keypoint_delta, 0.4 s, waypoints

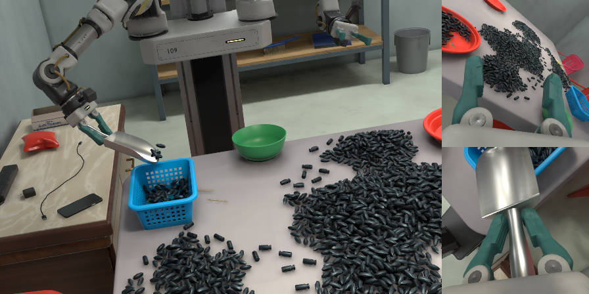R -361 540 1317, 53 84 -13, -38 10 -92, 16. L 334 484 1699, 21 8 -97, -91 -36 -22, 72. Camera 717, -5 42 91, 99 13 0

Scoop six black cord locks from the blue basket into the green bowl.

R500500500494501485506497514
